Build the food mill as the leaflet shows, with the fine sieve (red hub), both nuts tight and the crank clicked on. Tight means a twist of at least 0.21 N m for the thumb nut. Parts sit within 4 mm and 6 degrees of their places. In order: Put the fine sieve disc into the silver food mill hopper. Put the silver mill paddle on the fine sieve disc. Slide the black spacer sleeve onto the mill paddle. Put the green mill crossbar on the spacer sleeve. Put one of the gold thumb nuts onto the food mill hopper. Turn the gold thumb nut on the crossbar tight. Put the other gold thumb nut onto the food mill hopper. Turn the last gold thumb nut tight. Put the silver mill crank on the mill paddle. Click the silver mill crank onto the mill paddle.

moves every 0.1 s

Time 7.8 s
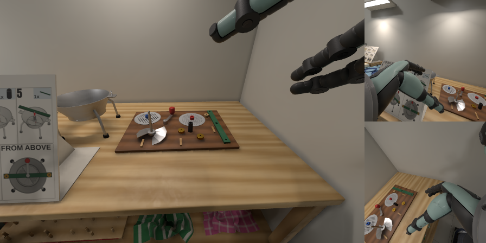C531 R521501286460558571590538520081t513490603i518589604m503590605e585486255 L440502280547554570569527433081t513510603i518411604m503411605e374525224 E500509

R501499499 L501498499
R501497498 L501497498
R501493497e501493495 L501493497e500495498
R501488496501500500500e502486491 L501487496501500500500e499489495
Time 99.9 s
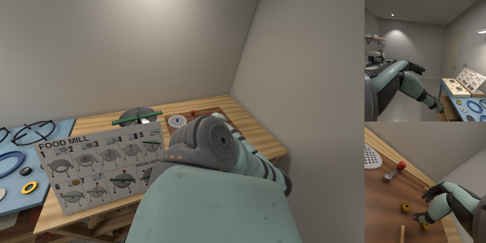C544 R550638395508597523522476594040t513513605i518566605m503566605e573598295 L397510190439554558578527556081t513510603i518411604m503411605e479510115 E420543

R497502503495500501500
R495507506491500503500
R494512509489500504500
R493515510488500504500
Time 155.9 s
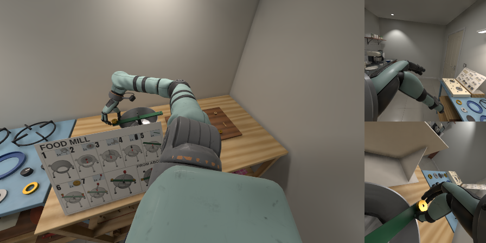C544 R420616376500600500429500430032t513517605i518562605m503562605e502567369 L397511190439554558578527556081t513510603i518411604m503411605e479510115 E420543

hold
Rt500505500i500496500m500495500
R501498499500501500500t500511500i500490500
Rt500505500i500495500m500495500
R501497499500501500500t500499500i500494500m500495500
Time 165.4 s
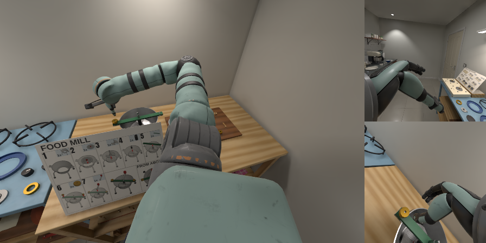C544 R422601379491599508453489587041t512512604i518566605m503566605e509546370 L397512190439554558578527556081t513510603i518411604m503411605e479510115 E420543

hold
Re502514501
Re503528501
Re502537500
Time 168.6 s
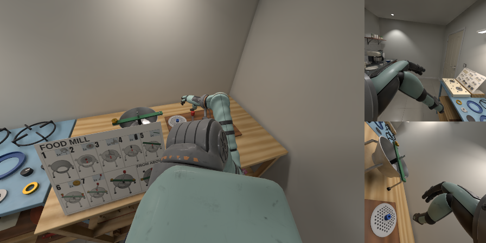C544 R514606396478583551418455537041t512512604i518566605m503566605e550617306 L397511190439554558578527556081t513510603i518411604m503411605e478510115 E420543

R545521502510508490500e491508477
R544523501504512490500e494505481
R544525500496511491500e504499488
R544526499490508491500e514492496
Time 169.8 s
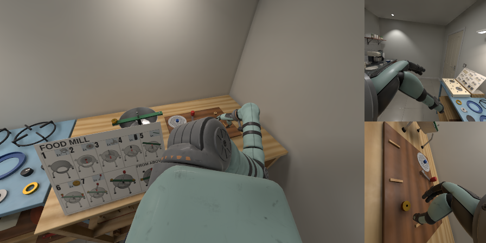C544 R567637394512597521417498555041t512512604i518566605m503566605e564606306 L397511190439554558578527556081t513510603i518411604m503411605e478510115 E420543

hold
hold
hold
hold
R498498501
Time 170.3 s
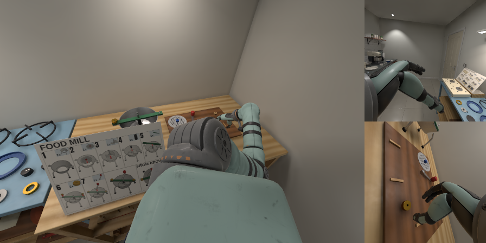C544 R567637394512597521416498555041t512512604i518566605m503566605e564606306 L397511190439554558578527556081t513510603i518411604m503411605e478510115 E420543

hold
R498499501
R498499500
hold
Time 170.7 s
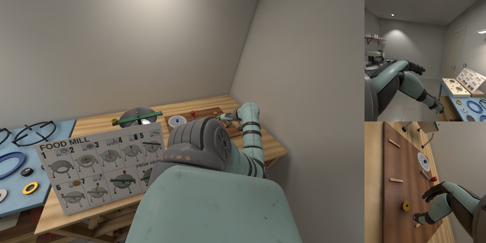C544 R567638395512597521416498555041t512512604i518566605m503566605e564606306 L397511190439554558578527556081t513510603i518411604m503411605e478510115 E420543

hold
R499503500496500502500
R498508500492500504500
R497513500490500506500
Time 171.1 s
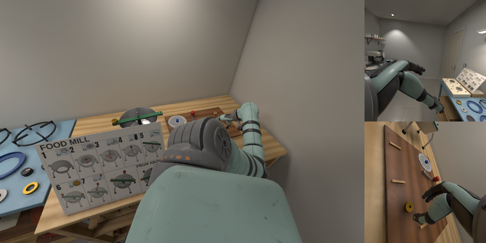C544 R567640394508599514416499555041t512512604i518566605m503566605e565605308 L397511190439554558578527556081t513510603i518411604m503411605e478510115 E420543

R497516500489500506500
R498518500491500505500
R498517500493500504500
R498514499496500502500
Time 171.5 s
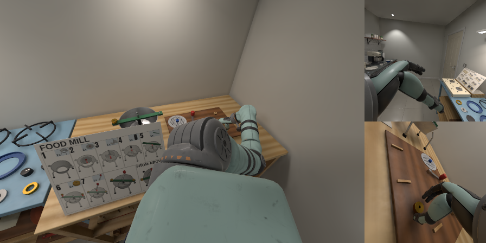C544 R566649394500600501416500555041t512512604i518566605m503566605e564603314 L397511190439554558578527556081t513510603i518411604m503411605e478510115 E420543

R498510499
hold
R499500500
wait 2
Rt500503500i500497500m500498500
Rt500505500i500495500m500495500
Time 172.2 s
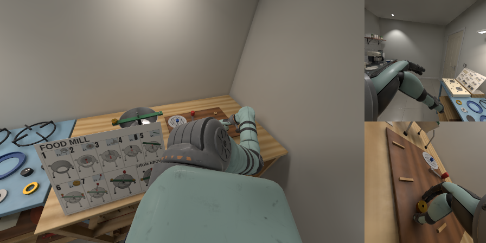C544 R566651394500600500416500555040t512513604i518565605m503565605e563604315 L397511190439554558578527556081t513510603i518411604m503411605e478510115 E420543

Rt500505500i500495500
Rt500504500i500495500m500495500
Rt500504500i500495500m500495500
Ri500495500m500495500
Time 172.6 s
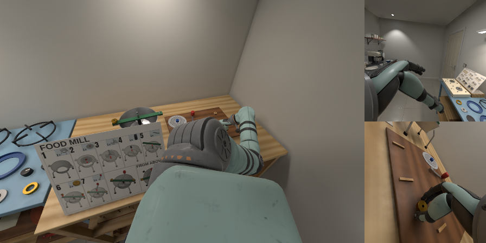C544 R566651394500600500416500555028t513518604i518559605m504559605e563604315 L397511190439554558578527556081t513510603i518411604m503411605e478510115 E420543

Rt500503500i500495500m500495500
Rt500503500i500495500m500495500
Rt500499500i500499500m500495500
Rt500503499i500498499m500500499
Rt501508498i500496498m500500499
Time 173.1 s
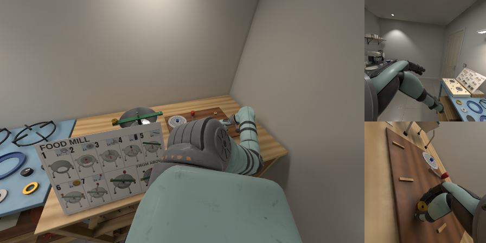C544 R566651394500600500416500555023t513518604i518555605m503554605e563604315 L397511190439554558578527556081t513510603i518411604m503411605e478510115 E420543

Rt501509498
R499497500m500498500
R499491500i499495499m500498499e500500501
R498484500500498501500t500506499
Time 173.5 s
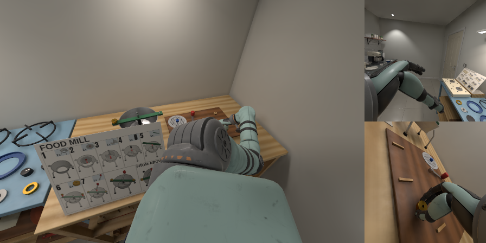C544 R566650394500600500416500555022t513521604i518555605m503555605e563604315 L397511190439554558578527556081t513510603i518411604m503411605e478510115 E420543

R495475501500494502500
R490467502501491502500
R480462502502487502500t501508499
R471461500502483503500t501509499i500494499m500498500
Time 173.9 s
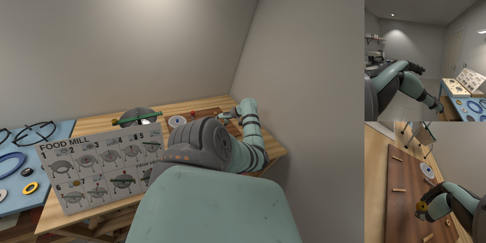C544 R561637394497600502410497543022t512520604i517555605m503555605e567599316 L397511190439554558578527556081t513510603i518411604m503411605e478510115 E420543

R467461499502481503500t501510498i500493498m500497499
R465463499502481503500e505486513
R462466501501481502500t501511498i500491498m500495499e502487516
R460469501501481501500e500486519
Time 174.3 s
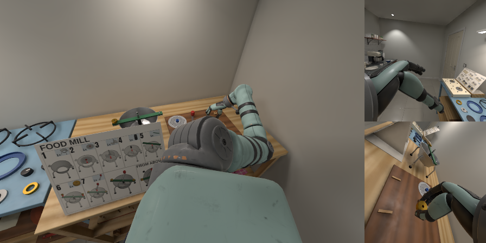C544 R546622394494600504402493516021t513521604i518554605m503554605e570593322 L397511190439554558578527556081t513510603i518411604m503411605e478510115 E420543

R457472502501481500500
R455475503501481499500
R454480504501481499500
R453482504500481498500
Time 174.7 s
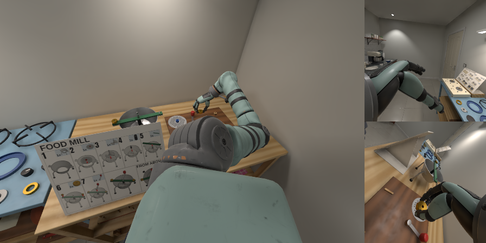C544 R527612396495600504401495487021t513520605i519554606m503554605e567586332 L397511190439554558578527556081t513510603i518411604m503411605e478510115 E420543

R451483504500482498500e482487533
R450485504500482498500e477489533
R450487504500482497500e474487534
R450489504500482497500
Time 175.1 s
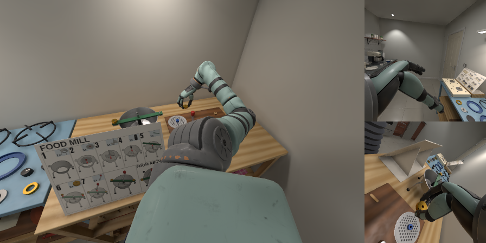C544 R506606398498600502408499460021t513520605i519554606m503554605e558580346 L397511190439554558578527556081t513510603i518411604m503411605e478510115 E420543

R448491503501482498500
R448493501501482498500
R450500499501483499500
R454506498501485500500
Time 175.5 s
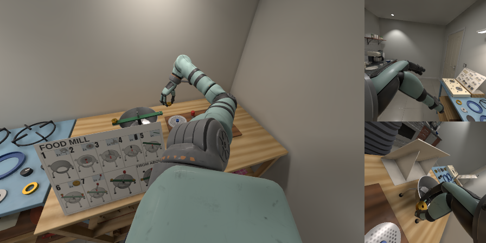C544 R484604399502600502423503437021t513520605i519554606m503554605e543574359 L397511190439554558578527556081t513510603i518411604m503411605e479510115 E420543

R466511497499489501500
R480513497497492502500e478510505
R491508497
hold
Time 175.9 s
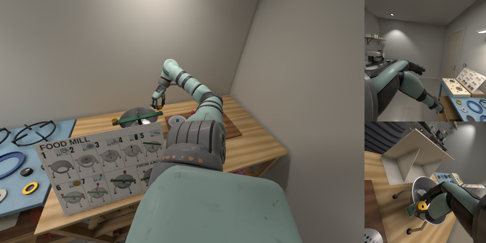C544 R474609398500600500431500427021t513520605i519554606m503554605e533576362 L397511190439554558578527556081t513510603i518411604m503411605e479510115 E420543

R501499498
hold
R500498499
hold
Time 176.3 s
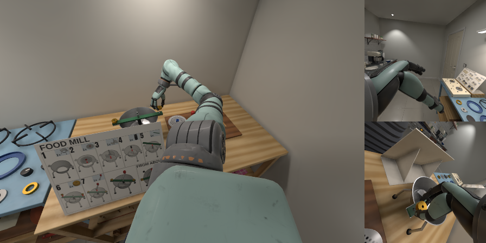C544 R474609398500600500431500428021t513520605i519554606m503554605e533577362 L397511190439554558578527556081t513510603i518411604m503411605e479510115 E420543

R499501499
R499505498500500499500
R499508497
R499507498
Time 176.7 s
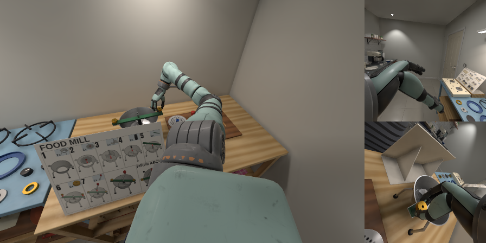C544 R474613397501600500431500428021t513520605i519554606m503554605e533578362 L397511190439554558578527556081t513510603i518411604m503411605e479510115 E420543

R499504499
hold
hold
hold
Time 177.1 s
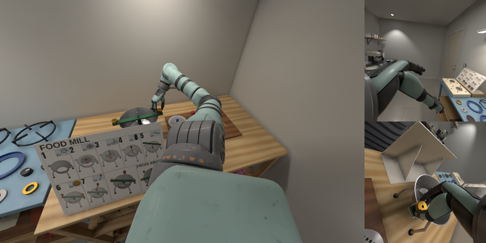C544 R473614397501600500431500428021t513520605i519554606m503554605e532579362 L397511190439554558578527556081t513510603i518411604m503411605e479510115 E420543

hold
hold
R501497498
hold
hold
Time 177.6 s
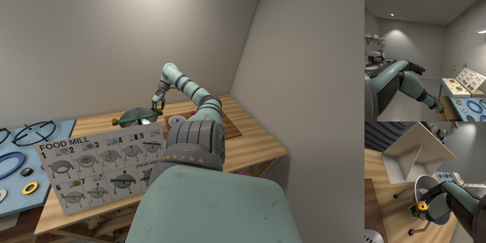C544 R474613397501600500431500428021t513520605i519554606m503554605e533579361 L397511190439554558578527556081t513510603i518411604m503411605e479510115 E420543

hold
R500499499
R500500499
R500501499
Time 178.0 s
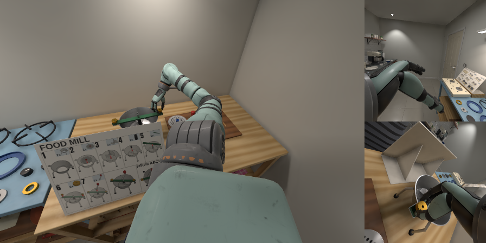C544 R474614397501600500431500428021t513520605i519554606m503554605e533579361 L397511190439554558578527556081t513510603i518411604m503411605e479510115 E420543

R500501499501504500500
R500500499501523500500
R499498499500544500500
R500498499500553500500i498494498m501497499e529523475
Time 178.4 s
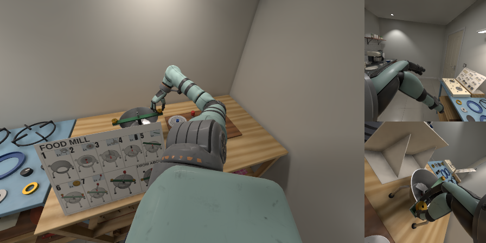C544 R473615397501600500411501455021t512520605i519553606m503554605e539584357 L397511190439554558578527556081t513510603i518411604m503411605e479510115 E420543

R500498500501555500500t502512497i498493498
R500498500501556501500e523516476
R500498500501555501500
R500499500500555501500e511507487
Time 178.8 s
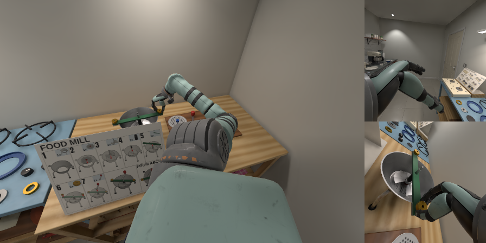C544 R473615398502600500407502536021t512521605i517554606m504554606e549591348 L397511190439554558578527556081t513510603i518411604m503411605e479510115 E420543

R500499500500555501500
R500498500501555500500e494503503
R500499500501555500500
R501499500501556500500
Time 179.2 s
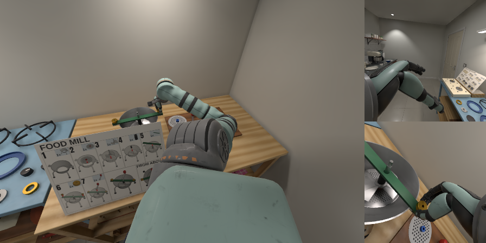C544 R473615398501600500464501593021t512521604i517555606m504555606e547592348 L397511190439554558578527556081t513510603i518411604m503411605e479510115 E420543

R501499500500552500500e469502516
R501498500501532499500
R501498500501511499500
Rt502509498i500492498
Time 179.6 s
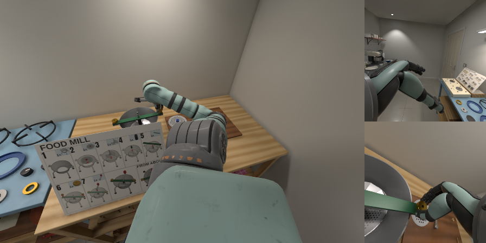C544 R474615398500600501513499599021t512521604i517554606m504554605e539593352 L397511190439554558578527556081t513510603i518411604m503411605e479510115 E420543

Rt502508498i500494498m500497499
hold
hold
Rt500504499i500497499m500499499
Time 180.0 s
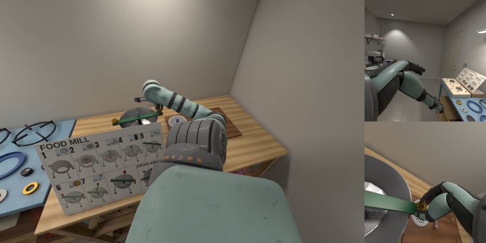C544 R474615398501600500513499599021t513520604i518554606m504554605e539593352 L397511190439554558578527556081t513510603i518411604m503411605e479510115 E420543

R500498499500498500500t500501500i500500501m500501500
R500498499500493500500t500499500i500501500
R500498499500485500500t500499500i500502500m500502500
R500498499500470500500t500498500i500502500m500502500
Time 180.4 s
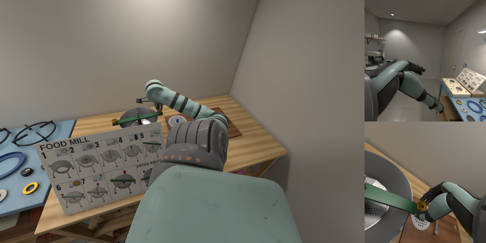C544 R473615398501600500495500600025t513519604i518556606m503556605e541592351 L397511190439554558578527556081t513510603i518411604m503411605e479510115 E420543

R500499498500456500500t500497500i500503500m500503500
R500498498500449500500t500496500i500506500m500506500
R500498498500447500500t500498500i500505499e517498490
R501498499500448501500t500501500
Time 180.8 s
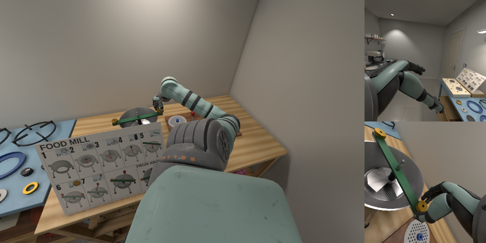C544 R473615398502600500427501568033t513516604i518562605m503562605e550591347 L397511190439554558578527556081t513510603i518411604m503411605e478510115 E420543

R500498499500448501500t500501500e500496502
R500498499499448501500
R500499499499448500500e485491516
R500499499499448500500
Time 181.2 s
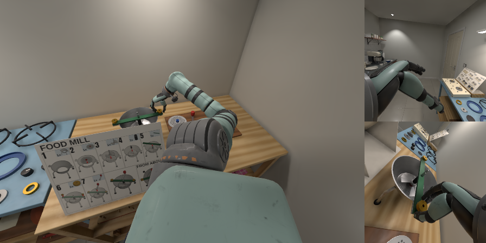C544 R474615397501600501400502496033t513517604i518562605m503562605e547588350 L397511190439554558578527556081t513510603i518411604m503411605e478510115 E420543

R500498498499447500500i500499500
R500497498499447500500e469481525
R500498499499450500500
R500498500500463500500
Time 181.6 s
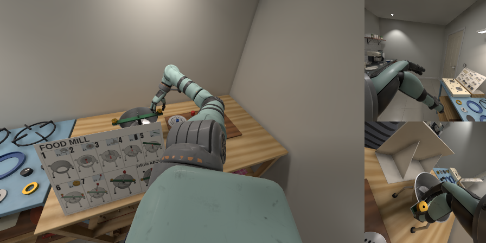C544 R474615397500600500430500429033t513517604i518562605m503562605e535580360 L397511190439554558578527556081t513510603i518411604m503411605e479510115 E420543

R500497501500477500500
R501497500500489500500
hold
hold
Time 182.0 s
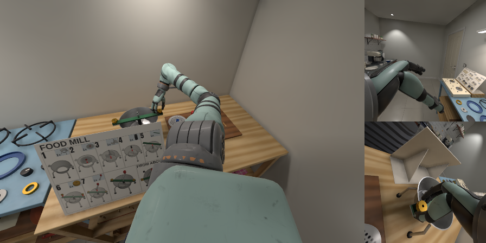C544 R474614398500600500441500419033t513517604i518562605m503562605e531577363 L397511190439554558578527556081t513510603i518411604m503411605e479510115 E420543

R500499499500500500500
hold
Rt500503500i500498500m500497500
R500498499t500505500i500496500m500495500
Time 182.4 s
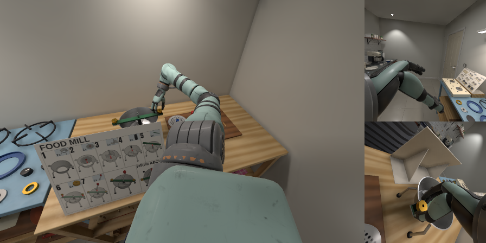C544 R474615398500600500441500419030t513518604i518560605m503561605e531577363 L397511190439554558578527556081t513510603i518411604m503411605e479510115 E420543

Rt500505500i500496500m500495500
R500498498500501500500t500504500i500496500m500495500
Rt500504500i500496500m500495500
R500498499500502500500t500499500i500496500m500495500
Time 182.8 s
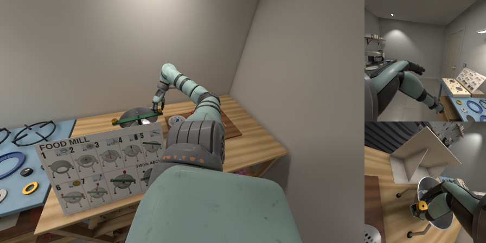C544 R474615397500600500440500420022t513521605i518556605m503555606e531577363 L397511190439554558578527556081t513510603i518411604m503411605e479510115 E420543

R500498499500503500500i500496500m500499500
R500498499500507500500t500505499i500499500m500498499
R500499500500514500500t501510498i500497499m500497498
R500499499500531500500t501514497i499495498m500496498
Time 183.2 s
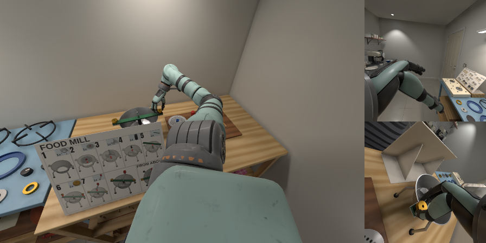C544 R474615397500600500426500432021t513521605i518555605m503555605e534578362 L397511190439554558578527556081t513510603i518411604m503411605e479510115 E420543

R500499499500547500500e531521478
R500498499500553500500i499495498m500495498
R500498499500554500500e529518475
R499498499500555500500t501511497i500494498
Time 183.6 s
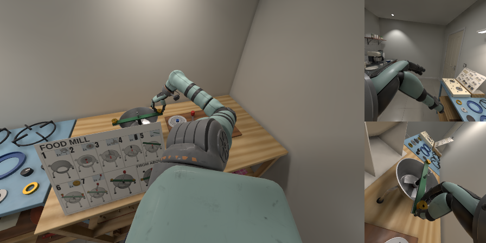C544 R474615397501600500400501496020t513523604i517555605m503556605e546586352 L397511190439554558578527556081t513510603i518411604m503411605e478510115 E420543

R499498500500555501500e519508482
R499498500501554501500
R499498499500554500500e503502496
R499498499500554500500
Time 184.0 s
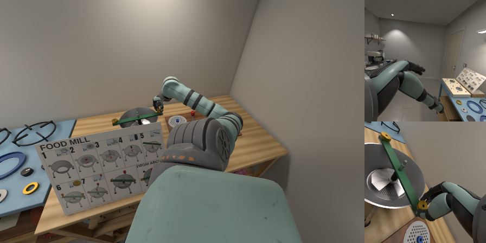C544 R473615397501600499437501578020t513523604i518555605m503556605e552588347 L397511190439554558578527556081t513510603i518411604m503411605e479510115 E420543

R499499500500555500500
R499499500500555500500e475498518
R500498500500551499500
R500498500500532499500
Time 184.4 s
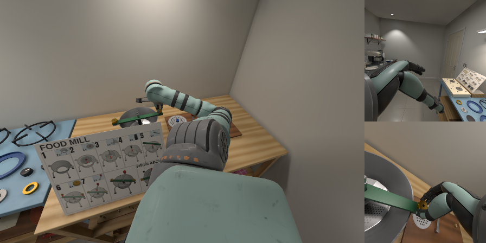C544 R473615398499600500508500600020t513523604i518555605m503556605e543587353 L397511190439554558578527556081t513510603i518411604m503411605e479510115 E420543

R500498500501511499500
R501498499500502499500
hold
R500498499
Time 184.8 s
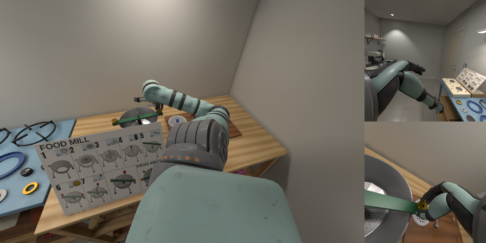C544 R473615398500600500513500599020t513523604i518555605m503556605e541587355 L397511190439554558578527556081t513510603i518411604m503411605e479510115 E420543

Rt501508498i500495499m501495499
Rt500503500i500498500m500498500
R500498499500498500500t500499500i500501500m500501500
R500498499500493500500t500499500i500501500
R500498498500486500500t500498500i500502500m500502500
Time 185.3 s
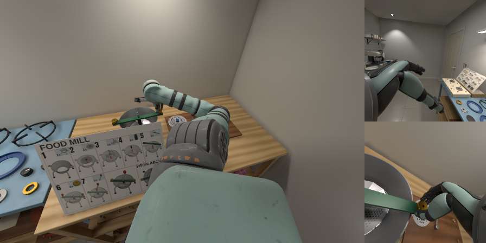C544 R473615398500600500508500600023t513521605i518556605m503557606e542587354 L397511190439554558578527556081t513510603i518411604m503411605e479510115 E420543

R500498498500471500500t500498500i500502500m500503500
R501499498500457500500t500496500i500504500m500504500
R501498498501451501500i500503500m500504500
R501498499501451501500
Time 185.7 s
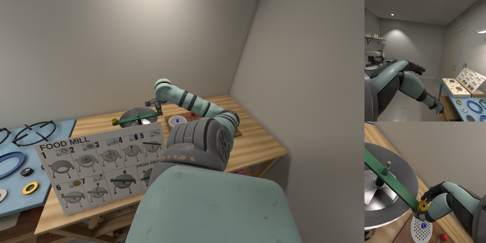C544 R473615397501600499453501588030t513518604i518560605m503561606e550588349 L397511190439554558578527556081t513510603i518411604m503411605e479510115 E420543

R501498499500451501500e510499493
R501499499500450501500i500501500
R501499500500450501500e495497506
R500498500500451501500
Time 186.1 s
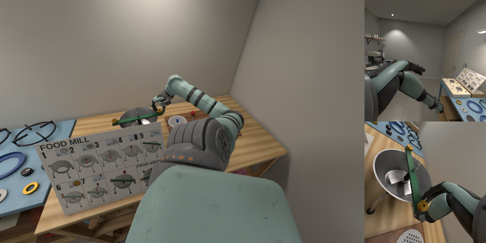C544 R474615397501600500405501532032t513517604i518561605m503562606e552586348 L397511190439554558578527556081t513510603i518411604m503411605e478510115 E420543

R500498499500451501500e480494517
R500498499500450500500
R501498499500450500500
R500498500499453500500
